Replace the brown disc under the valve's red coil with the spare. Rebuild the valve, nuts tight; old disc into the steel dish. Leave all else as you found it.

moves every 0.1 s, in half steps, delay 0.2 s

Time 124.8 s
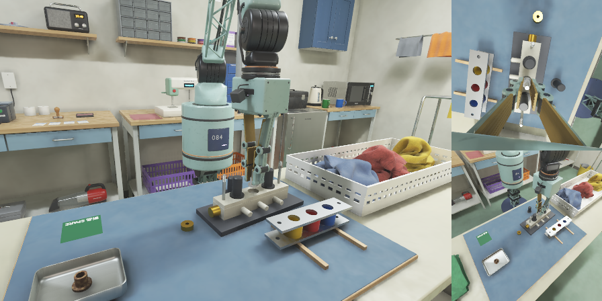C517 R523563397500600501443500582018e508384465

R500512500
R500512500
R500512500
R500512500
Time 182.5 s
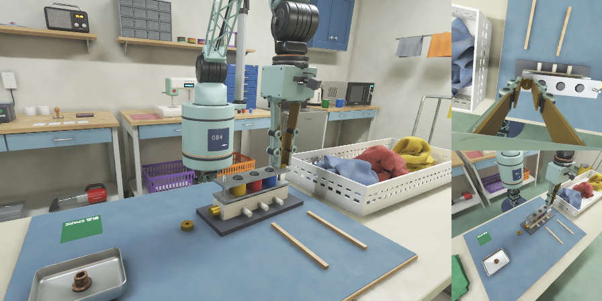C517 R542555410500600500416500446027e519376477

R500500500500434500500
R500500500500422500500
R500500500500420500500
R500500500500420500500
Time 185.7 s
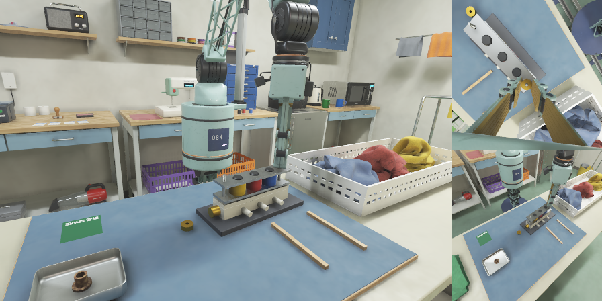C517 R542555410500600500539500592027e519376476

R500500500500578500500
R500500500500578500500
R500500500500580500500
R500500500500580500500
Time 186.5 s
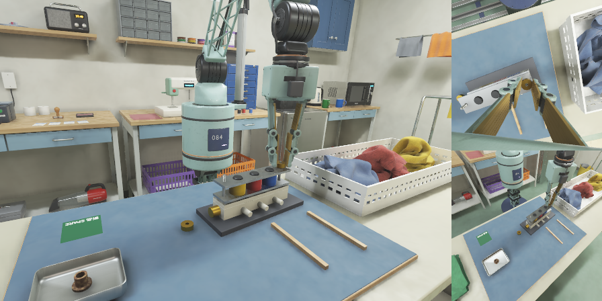C517 R542555410500600500600500503027e519376477

R500500500500580500500
R500500500500580500500
R500500500499578498500
R500500500499578498500
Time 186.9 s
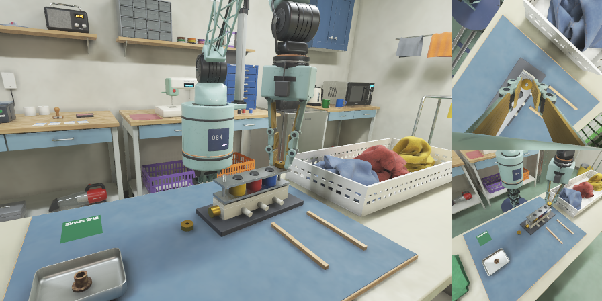C517 R542555410500600500579500439027e519376476

R500500500500578500500
R500500500502578499500
R500500500502578499500
R500500500500580500500
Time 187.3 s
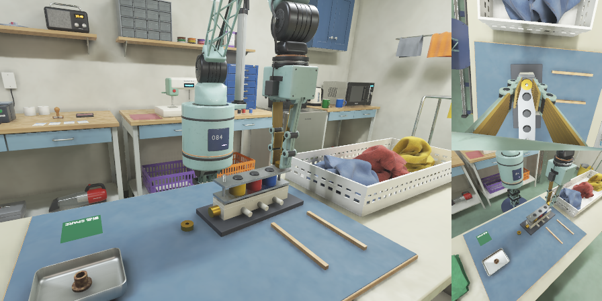C517 R542555410500600500537500407027e519376477

R500500500500580503500
R500500500500578500500
R500500500500578497500
R498500501500558497500
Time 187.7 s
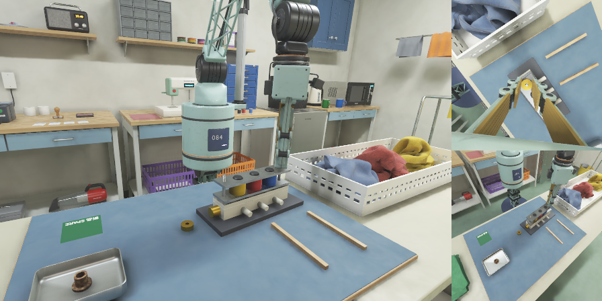C517 R542555410499600500477500403027e520376476

R500500500501524502500
hold
R501500502500500500500
hold
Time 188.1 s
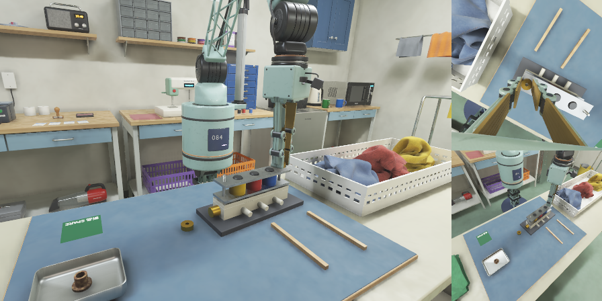C517 R542555410500600500440500420027e519376476

R498500501499500498515
R500500500501500502500
hold
hold
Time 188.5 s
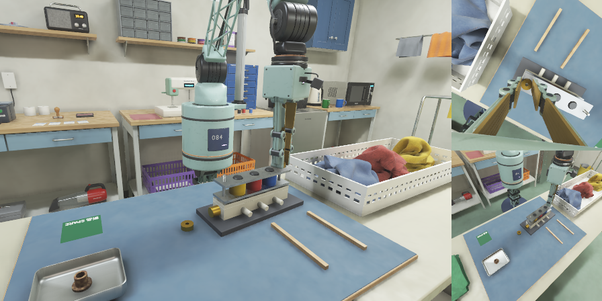C517 R542555410501600499440500420034e519376477

hold
R500490500
R500474500
R490464495500494500500
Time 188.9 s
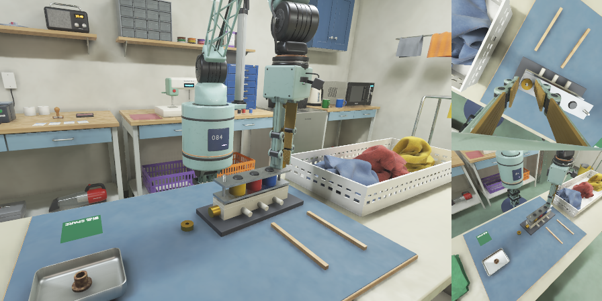C517 R542555410500600500440500420042e519376477

R478464487500482500503
R458478473500466500500
R438490458500448500500
R423502450501436502500
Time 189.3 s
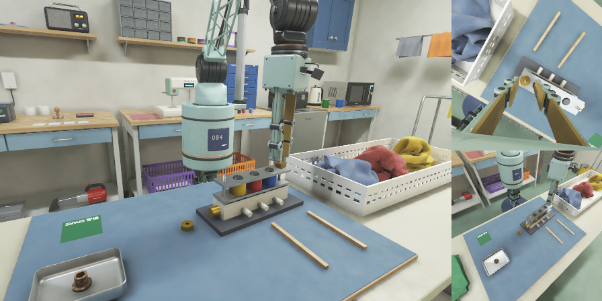C517 R540549409500600500445500416042e517373480

R419502448501434502500
R419502448500434500500
R419504446498432501500
R419504446498432501500
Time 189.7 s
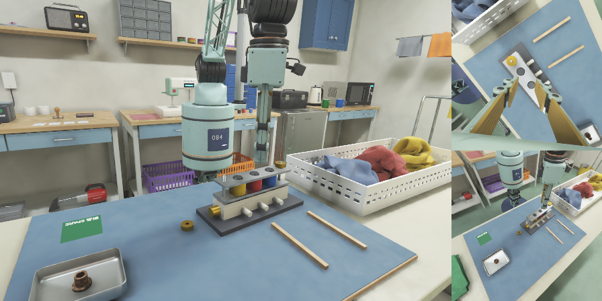C517 R522547397501600501493501400045e504376473

R420500450497434503500
R419502448497434503500
R419502448497432503500
R418502447497432503500
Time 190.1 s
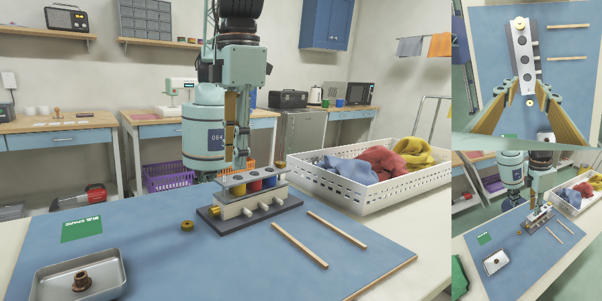C517 R507548387501600501538501407045e496379468

R424504452498438501500
R434508457497446503500
R451526468497460503500
R474550482497478503500
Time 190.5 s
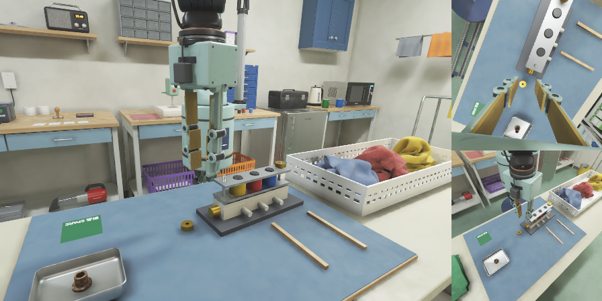C517 R489548376501600501578500438045e486385462

R491574492497490503500
R500588500
R501580502
R501562502
